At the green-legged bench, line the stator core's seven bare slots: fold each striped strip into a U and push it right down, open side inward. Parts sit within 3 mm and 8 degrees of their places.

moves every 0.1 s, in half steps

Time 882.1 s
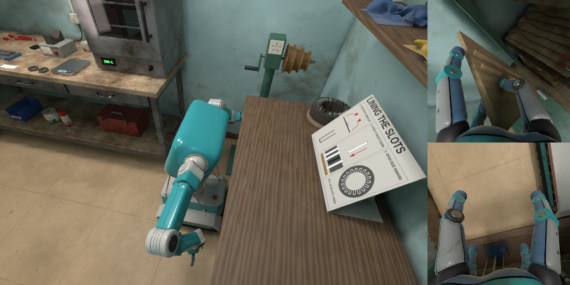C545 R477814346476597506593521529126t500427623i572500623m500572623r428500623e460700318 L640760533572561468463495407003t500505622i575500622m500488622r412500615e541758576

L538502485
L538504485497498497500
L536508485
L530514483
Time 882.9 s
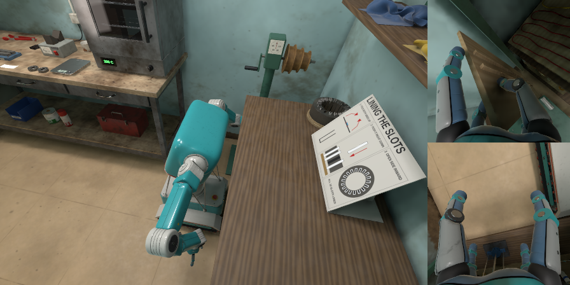C545 R477814346476597506593521529126t500427623i572500623m500572623r428500623e460700318 L652768527573561468464494407003t500505622i575500622m500488622r412500615e549759567

L498510499
L497504500
hold
L499496502
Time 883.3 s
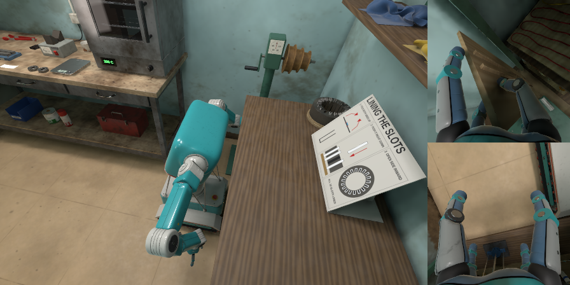C545 R477814346476597506593521529126t500427623i572500623m500572623r428500623e460700318 L652771527573561468464494407003t500505622i575500622m500488622r412500615e548760567

hold
hold
hold
hold
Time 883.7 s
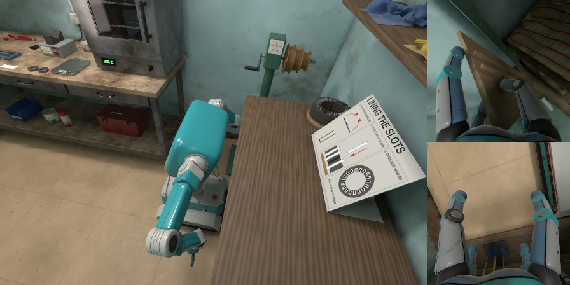C545 R477814346476597506593521529126t500427623i572500623m500572623r428500623e460700318 L652771527573561468464494407003t500505622i575500622m500488622r412500615e548760567

L497490500
hold
hold
hold
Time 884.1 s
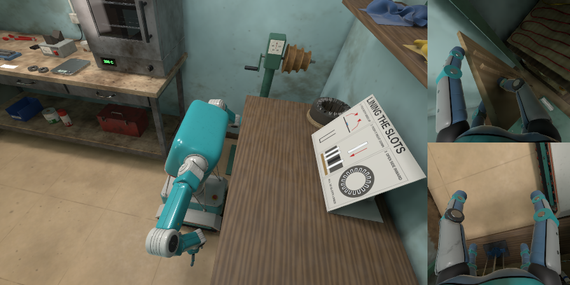C545 R477814346476597506593521529126t500427623i572500623m500572623r428500623e460700318 L652771527573561468464494407003t500505622i575500622m500488622r412500615e548760567

L492492504500498497500
L486492507498494499500
L484492510498492499500e485502508
L483492512500494497500e484502510
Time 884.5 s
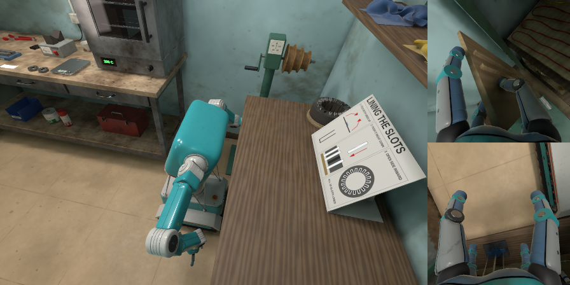C545 R477814346476597506593521529126t500427623i572500623m500572623r428500623e460700318 L650771528573561471467494406003t500505622i575500622m500488622r412500615e546761568

L477492509e480506512
L472494505500502497500
L473492504500504497500
L476492504498504499500
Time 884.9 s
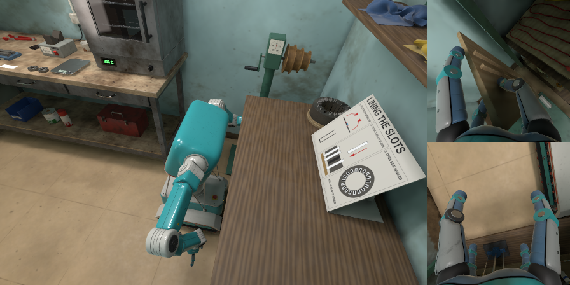C545 R477814346476597506593521529126t500427623i572500623m500572623r428500623e460700318 L645771530574561471467494406003t500505622i575500622m500488622r412500615e542761570

L480494502497504497500
L482494503498504496500
L482492503500504497500
L482492503498504499500
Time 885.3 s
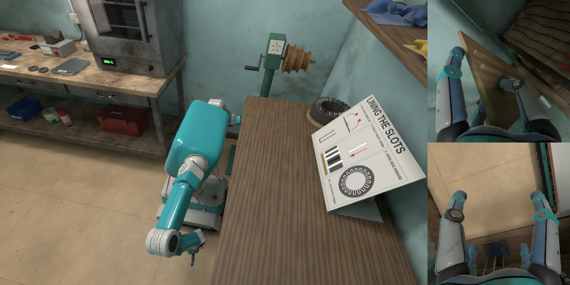C545 R477814346476597506593521529126t500427623i572500623m500572623r428500623e460700318 L642771530573561468464494407003t500505622i575500622m500488622r412500615e539762572

L481494505498504499500
L481494505500504497500
L481492505500504497500
L481492505
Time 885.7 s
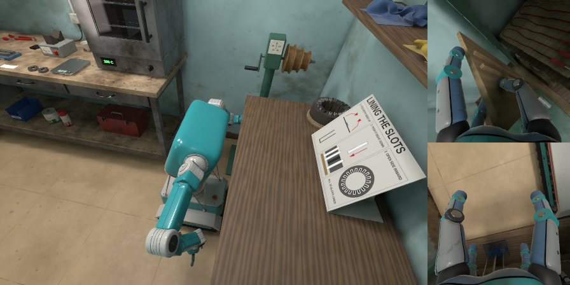C545 R477814346476597506593521529126t500427623i572500623m500572623r428500623e460700318 L638771531572561466462494408003t500505622i575500622m500488622r412500615e536762575

L481492505
L481494505
L482494506
L481494507
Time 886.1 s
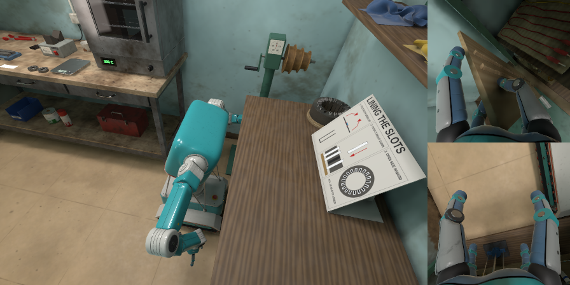C545 R477814346476597506593521529126t500427623i572500623m500572623r428500623e460700318 L634771532572561466461494408003t500505622i575500622m500488622r412500615e533762576

L481494507
L484492507
L489492504
hold
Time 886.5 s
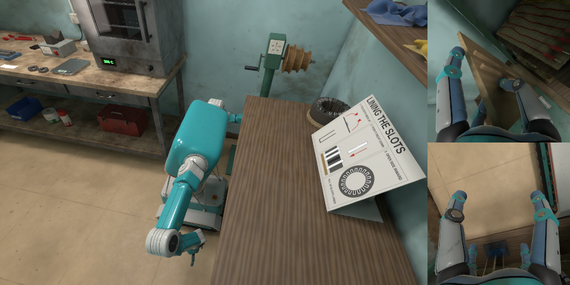C545 R477814346476597506593521529126t500427623i572500623m500572623r428500623e460700318 L631771533572561466461494408003t500505622i575500622m500488622r412500615e530762578

hold
hold
hold
hold
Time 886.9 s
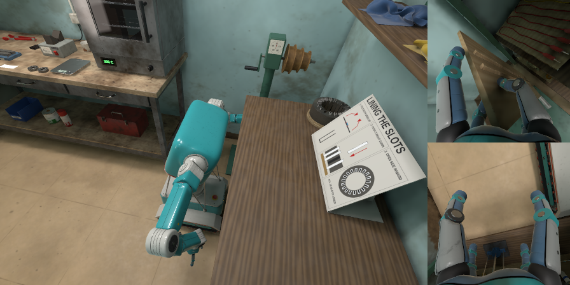C545 R477814346476597506593521529126t500427623i572500623m500572623r428500623e460700318 L631771533572561466461494408003t500505622i575500622m500488622r412500615e530762578

L500496500
hold
hold
L497492500
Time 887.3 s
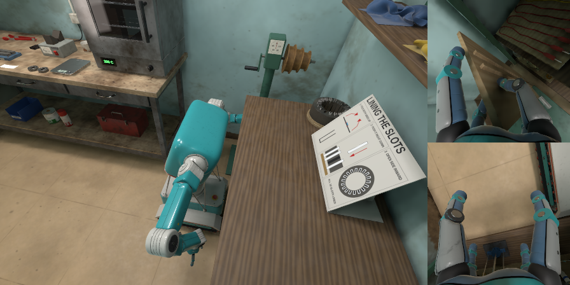C545 R477814346476597506593521529126t500427623i572500623m500572623r428500623e460700318 L631771533572561466461494408003t500505622i575500622m500488622r412500615e530762577

hold
L496492502
L486492504
L476492506500498497500
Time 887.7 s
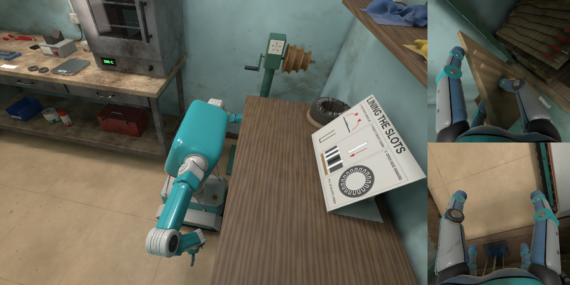C545 R477814346476597506593521529126t500427623i572500623m500572623r428500623e460700318 L630771534572561466461494408003t500505622i575500622m500488622r412500615e529762578

L472494505500500497500
L475494502498506499500
L476494501498508499500
L476492501500510497500
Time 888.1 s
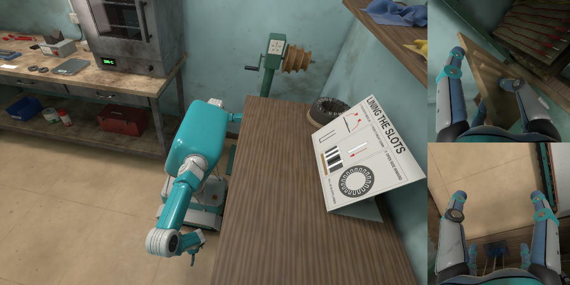C545 R477814346476597506593521529126t500427623i572500623m500572623r428500623e460700318 L625771534571561464459494409003t500505622i575500622m500488622r412500615e524762580

L475494502500510497500
L473494504497510497500
L473494504498508499500
L476492504500508497500
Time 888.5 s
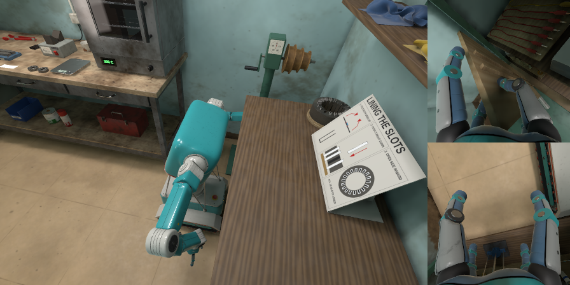C545 R477814346476597506593521529126t500427623i572500623m500572623r428500623e460700318 L620771535568561459453493412003t500505622i575500622m500488622r412500615e520760583

L478494508
L478494511
L478494511
L478494511
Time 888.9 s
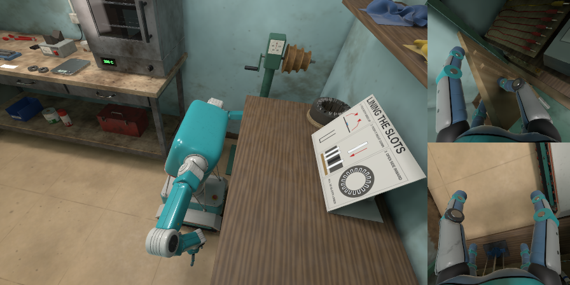C545 R477814346476597506593521529126t500427623i572500623m500572623r428500623e460700318 L615771537567561458451494413003t500505622i575500622m500488622r412500615e515759586

L477494509
L478494511
L486494507
hold
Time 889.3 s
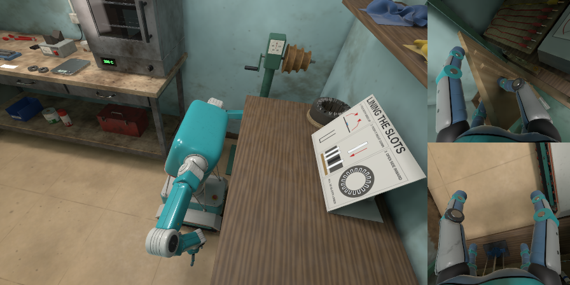C545 R477814346476597506593521529126t500427623i572500623m500572623r428500623e460700318 L612771538567561458451494413003t500505622i575500622m500488622r412500615e511758587

hold
L491492505498502499500t500475478m500532474
L483492512
L479494513498502499500
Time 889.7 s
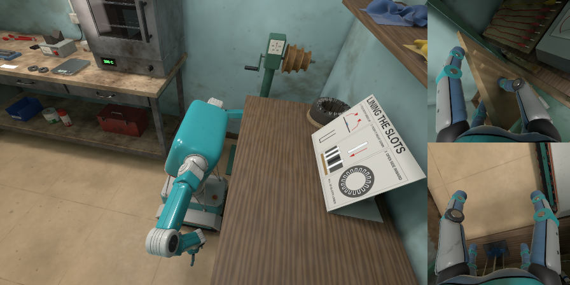C545 R477814346476597506593521529126t500427623i572500623m500572623r428500623e460700318 L610771540567561457450494414003t500505622i575500622m500488622r412500615e509757588

L478494511
L480494509498502496500
L480494509498504496500
L480494509
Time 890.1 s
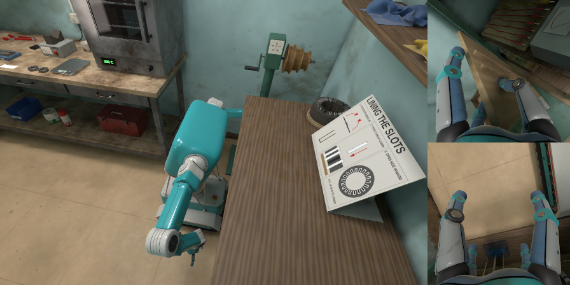C545 R477814346476597506593521529126t500427623i572500623m500572623r428500623e460700318 L606771541566561456449494414003t500505622i575500622m500488622r412500615e504756589

L480492509498502499500
L480494509
L480494509498502499500
L480494509
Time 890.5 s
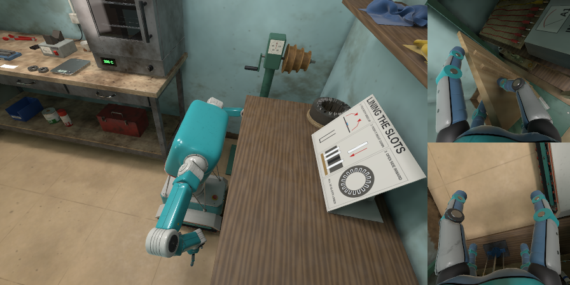C545 R477814346476597506593521529126t500427623i572500623m500572623r428500623e460700318 L602771543566561455448494415003t500505622i575500622m500488622r412500615e500754591

L480494509
L480494509
L481494510
L481494510
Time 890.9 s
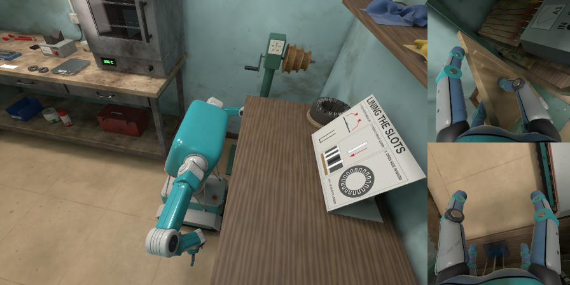C545 R477814346476597506593521529126t500427623i572500623m500572623r428500623e460700318 L598771546565561455447494415003t500505622i575500622m500488622r412500615e495752591

L482494509
L488494505
hold
hold
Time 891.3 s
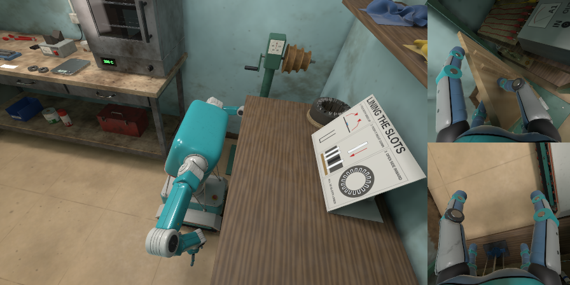C545 R477814346476597506593521529126t500427623i572500623m500572623r428500623e460700318 L595771547565561455447494415003t500505622i575500622m500488622r412500615e492751592

hold
L501490498
L505486497500498497500
L511482496500496497500
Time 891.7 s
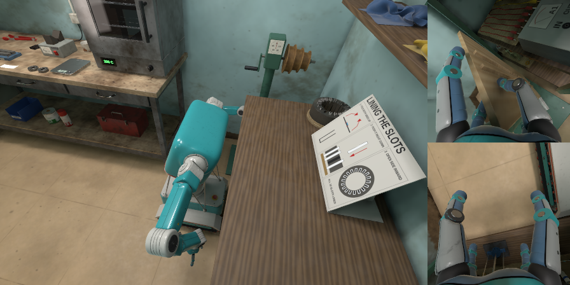C545 R477814346476597506593521529126t500427623i572500623m500572623r428500623e460700318 L596770547566561455448494415003t500505622i575500622m500488622r412500615e493751592

L515478494500494497500
L518472494501492496500
L519470495503490497500
L520470498504490498500
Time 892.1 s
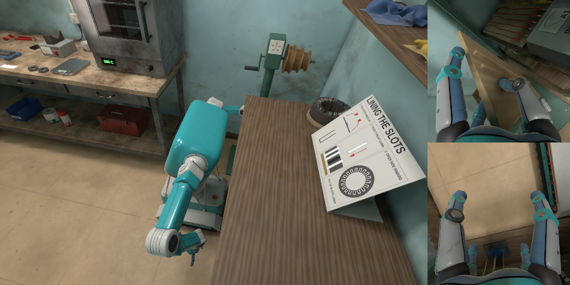C545 R477814346476597506593521529126t500427623i572500623m500572623r428500623e460700318 L599767546568561459452495413003t500505622i575500622m500488622r412500615e498753591

L517472501504488498500
L515474504504488501500
L512476505504488501500
L511478506504490501500
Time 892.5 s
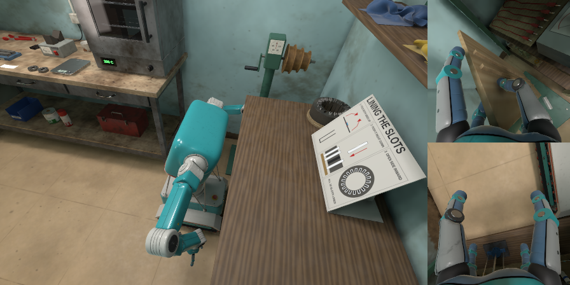C545 R477814346476597506593521529126t500427623i572500623m500572623r428500623e460700318 L604762546570564468460498408003t500505622i575500622m500488622r412500615e505753591

L508480506503492500500
L506484505503494500500
L503488503501496498500
hold
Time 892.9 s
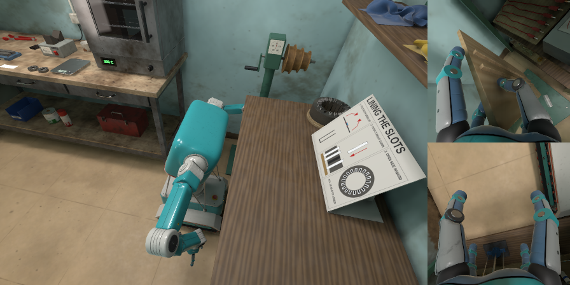C545 R477814346476597506593521529126t500427623i572500623m500572623r428500623e460700318 L605760547571565473465500406003t500505622i575500622m500488622r412500615e508753592

L500492500
hold
hold
L497494500
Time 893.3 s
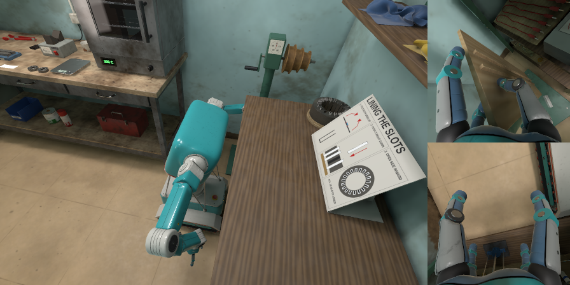C545 R477814346476597506593521529126t500427623i572500623m500572623r428500623e460700318 L606759547571565473465500406003t500505622i575500622m500488623r412500615e508753592

R500496500 L497496500500498500500t500476480m500533473e500494503
R500494500 Le500492503
R500490500500500497500e497492500 Le497492500
R498488499e497490500 Le493492496
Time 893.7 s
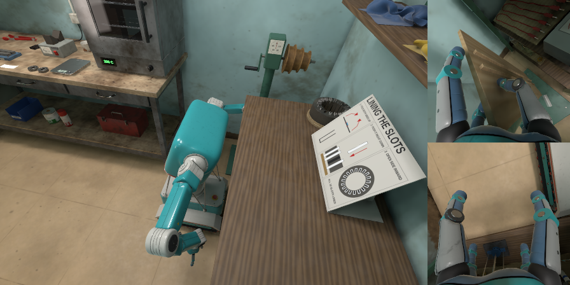C545 R477813346477597506594520529126t500427623i572500623m500572623r428500623e460699318 L606760547571566474466500406003t500505622i575500622m500488623r412500615e508752592

R498484499e496488502 Le492492494
R500482500e494488501 Le491492492
R500480500e494486501 Le489490491
R500476500e493484502 Le489486491
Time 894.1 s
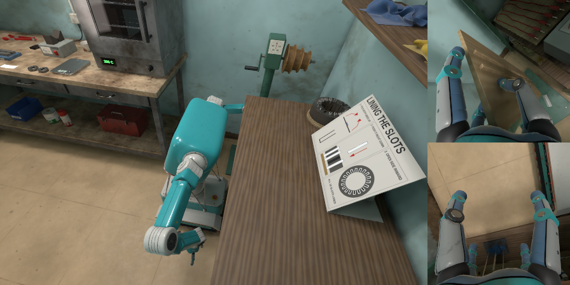C545 R477809346478597505594520529126t500427623i572500623m500572623r428500623e459696318 L606760547571566474466500406003t500505622i575500622m500488623r412500615e507750591

R500474500e492480501 Le488484490
R500470500e492478501 Le486484488
R498468499e492476501 Le486482488
R498466499e490474502 Le486480488
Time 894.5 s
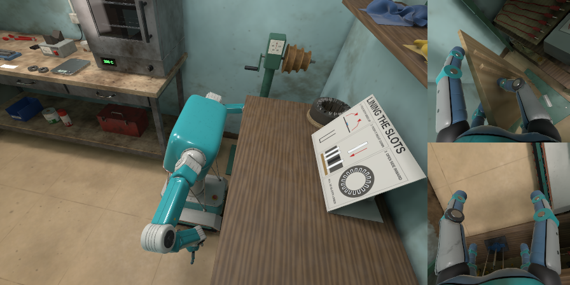C545 R477803346478597506594520529126t500427623i572500623m500572623r428500623e457691318 L606760547571566474466500406003t500505622i575500622m500488623r412500615e504746589

R500464500e490472502 Le485478487
R499462502e490470502 Le486476486
R499460502e490468502 Le486474486
R500458500e490466502 Le486472486
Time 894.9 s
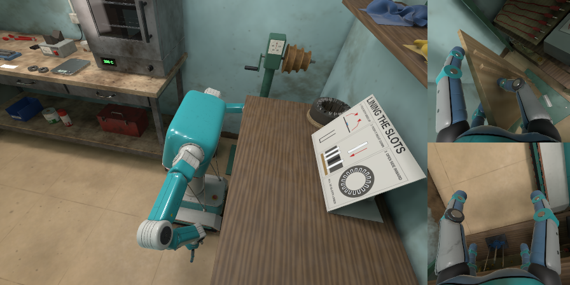C545 R477795346478597506594520529126t500427623i572500623m500572623r428500623e455684319 L606760547571566474466500406003t500505622i575500622m500488623r412500615e502741586

R498458499e490466502 Le487470487
R497456500e490464502 L498494499e487470487
R500454500e490462502 Le489470485
R500452500e492460501 Le489470485
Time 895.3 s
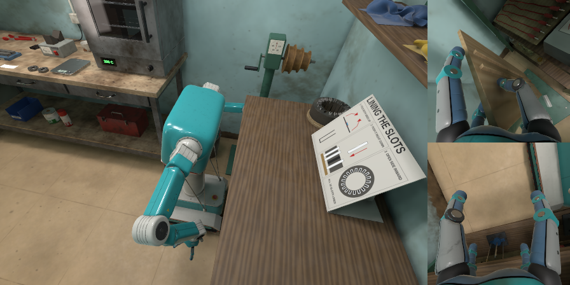C545 R477786346478597506594520529126t500427623i572500623m500572623r428500623e453676319 L606760547571566474466500406003t500505622i575500622m500488623r412500615e500735583

R498452499e493460502 L497494500500502497500e490470487
R498452499e494458501 Le492470488
R499454502e494460501 Le493470489
R499456502e493464502 Le493470489
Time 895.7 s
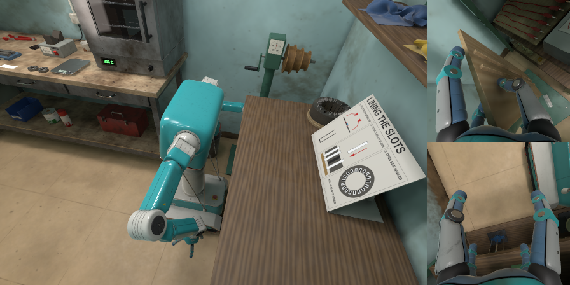C545 R477776346478597505594520529126t500427623i572500623m500572623r428500623e452666319 L606760547571566474465500406003t500505622i575500622m500488623r412500615e498728581

R498460499e492468501 Le495470488
R498462499e492468501 Le496468489
R499460502e493466502 L498492499e496466489
R499456502e493466502 Le499466489
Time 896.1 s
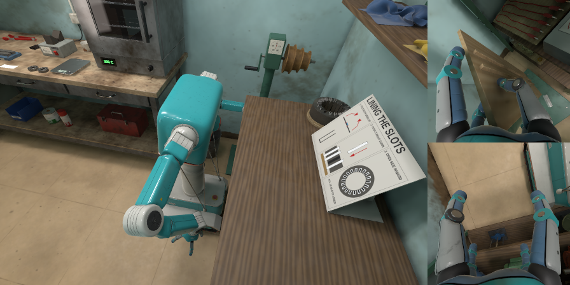C545 R477768346478597506594520529126t500427623i572500623m500572623r428500623e451659319 L606760547571566474465500406003t500505622i575500622m500488623r412500615e497721578

R498456499e493464502 Le499466489
R498458499e493466502 Le500466490
R500460500e493466502 Le500464490
R500458500e493466502 Le502464491
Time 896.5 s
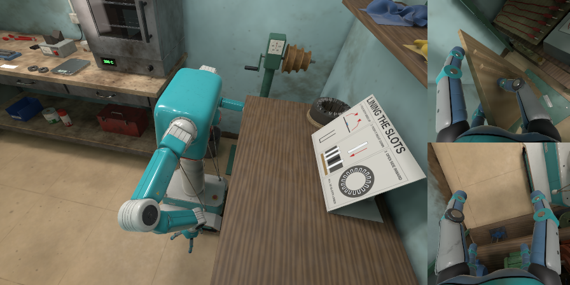C545 R477759346478597505594520529126t500427623i572500623m500572623r428500623e449651320 L606760547571566474465500406003t500505622i575500622m500488623r412500615e497714576

R498456499e494464501 Le503464490
R497458500e494464501 Le505464491
R497460500e496468502 Le506462492
R497462500e493470502 L498492499e506462492
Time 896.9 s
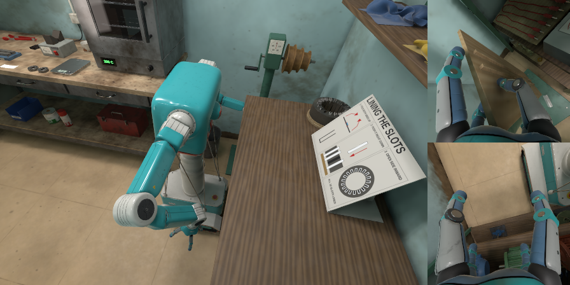C545 R477750346477597505594520529126t500427623i572500623m500572623r428500623e448643320 L605760547571566474465500406003t500505622i575500622m500488623r412500615e499706574

R500464500e493472502 L498492499e509462492
R500466500e496474502 Le509464495
R500468500e497474500 Le508468496
R498472499e499476502 Le508474496
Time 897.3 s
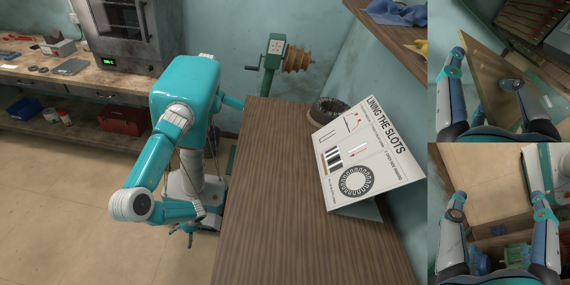C545 R477743346477597505594520529126t500427623i572500623m500572623r428500623e447637320 L606760547571566474465500406003t500505622i575500622m500488623r412500615e501698573

R497474500e500478500 Lt500476481m500534472e507476495
R499476502e500480500 Le507478498
R500478500e500484500 Le506482499
R498482499e500486500 L499492502e506484499
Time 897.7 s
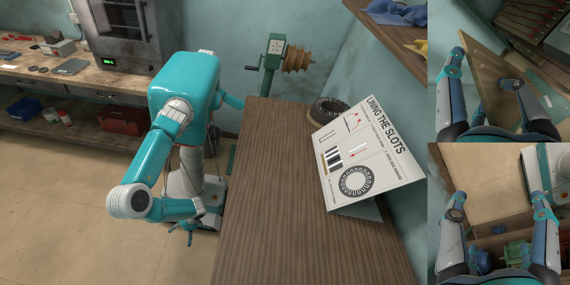C545 R477739346477597505594520529126t500427623i572500623m500572623r428500623e446632320 L605760547571566474465500406003t500505622i575500622m500488622r412500615e503693572

R498484499e500488500 Le506486499
R498488499
R499490502 L498492499
hold
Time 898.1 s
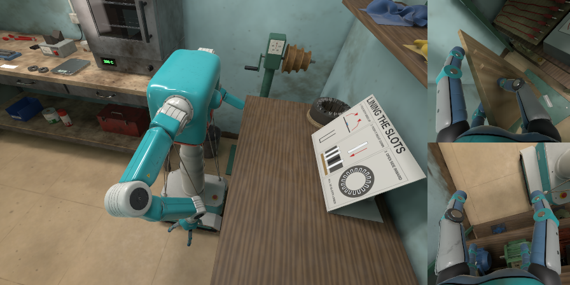C545 R477736346477597505594520529126t500427623i572500623m500572623r428500623e446630320 L606760547571566474465500406003t500505622i575500622m500488622r412500615e504692572

hold
hold
L494490501500500500500
L489488501500498503500
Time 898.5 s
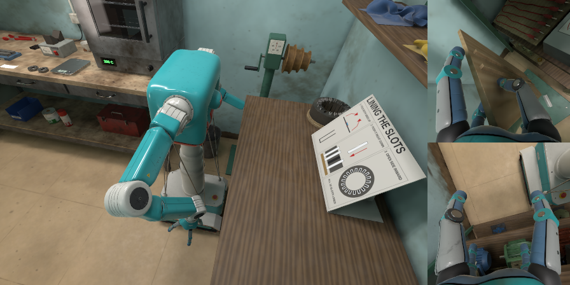C545 R477736346478597505594520529126t500427623i572500623m500572623r428500623e447630320 L605759547571566474465500406003t500505622i575500622m500488622r412500615e503692572

R498498499 L483486504500498503500
L478486508502496504500
L475482508504496508500
L470482508504496511500
